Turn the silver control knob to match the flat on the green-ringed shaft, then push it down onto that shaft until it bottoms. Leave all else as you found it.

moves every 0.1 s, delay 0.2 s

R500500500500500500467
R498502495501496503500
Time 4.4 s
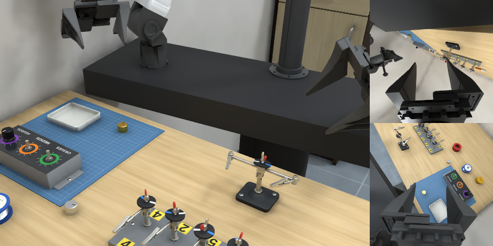C531 R456572439522570432406497467075 L549592411410544492530548418075

R495506487502491508500
R490511477503484515500
R487516467504477521500
R484519459506471526500
R482522454507467529500
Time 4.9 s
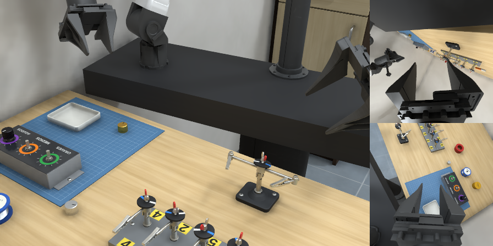C531 R454575433522574437412487454042 L549592411410544493530548418075

R480523451507466531500
R481524450507465531500
R481523450507464531500
R480523450508464530500
R480522453507467528500
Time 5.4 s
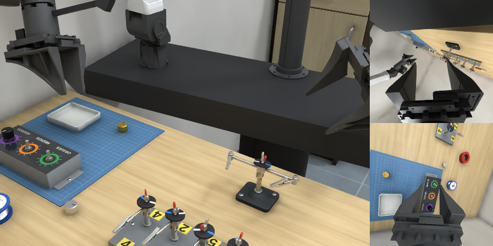C531 R446584413513587453454463419042 L549592411410544492530548418075

R483521457507470526500
R487519465506475522500
R489515471505480518500
R491512479504484513500
R493509483503488510500
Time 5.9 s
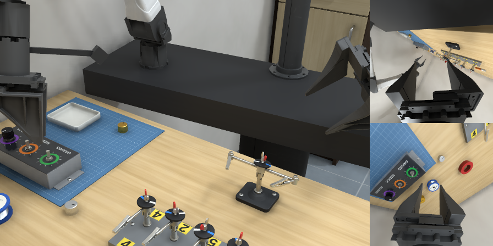C531 R437594392493593464517465408042 L549592411410544492530548418075

R496506489502492507500
hold
hold
hold
R502502497500492502500
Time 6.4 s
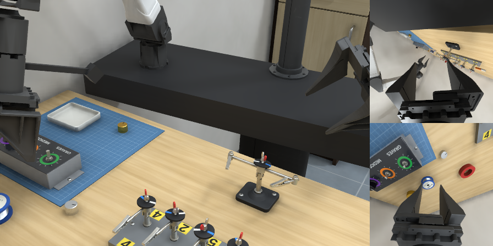C531 R434597385485593466537473411042 L549592411410544493530548418075

R505502496500484504500
R509502494500474507500
R512502493499467509500
R515503491499460510500
R517504491499457511500
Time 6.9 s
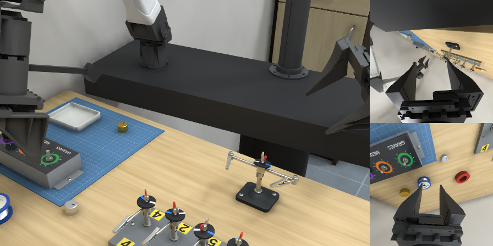C531 R436597384487592463553475419042 L549592411410544493530548418075

R518505491500455512500
R517504491499456511500
R516507491499460510500
R515509492499465509500
R514513493499473507500
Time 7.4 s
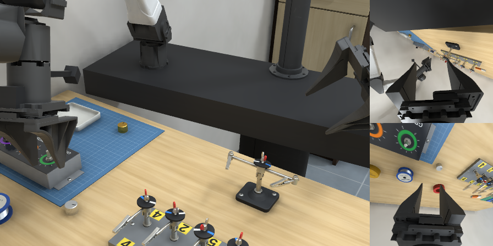C531 R444599380500590456597490478042 L549592411410544493530548418075

R513517494500480505500
R511519496500487503500
R509518497501491502500
R506513499501494501500
hold
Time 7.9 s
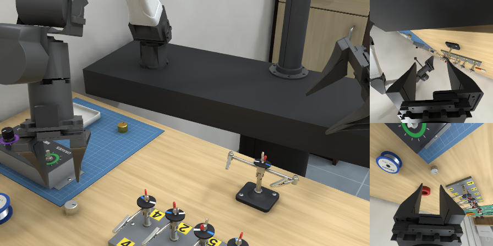C531 R450605377507590456599499514042 L549592411410544493530548418075

hold
hold
R501512503500500499500
R500521506
R501525506
R500522504501500500500
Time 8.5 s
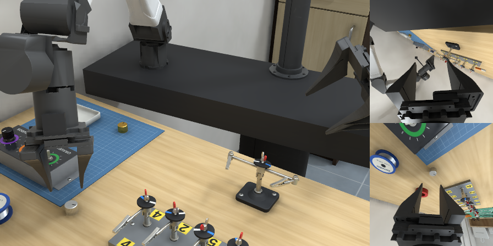C531 R450607377507590457599500517042 L549592411410544493530548418075

R499518502
R499515502
R500513502
R499510502
R498507502
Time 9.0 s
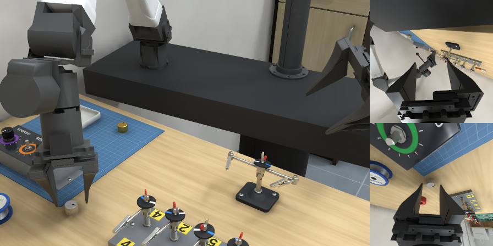C531 R451616379508590457599500517042 L549592411410544493530548418075

R498505502
hold
hold
R499504502501501500460
R499504501501501500460
R498503502500501500464
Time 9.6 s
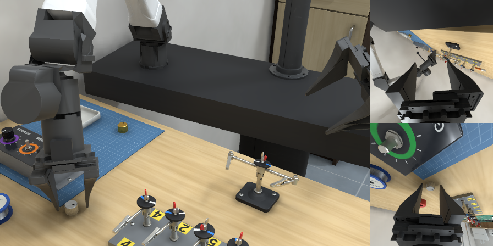C531 R451618379508590457599500517042 L549592411410544493530548418075

R500503501500500500500
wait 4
R499502502
R499495502501502500500
R500486503501506499500
R497472504501513499500
R496459503499519500500
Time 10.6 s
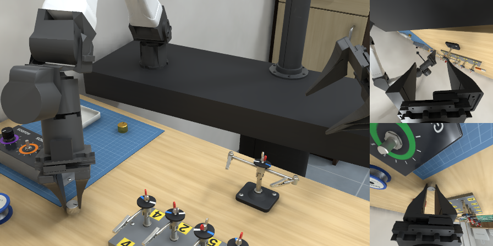C531 R451617379507590457599500516019 L549592411410544493530548418075

R492450504498526500500
R490450508498530500500
R487462518499531499500
R481477529500531499500
R477491535500530499500
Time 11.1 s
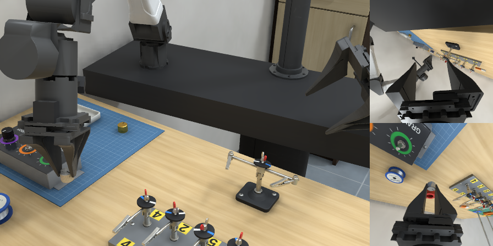C531 R449601382495590458599498484019 L549592411410544493530548418075

R478501535500526499500
R483507528500521499500
R488509520500517499500
R491507513499513500500
R493505509499509500500
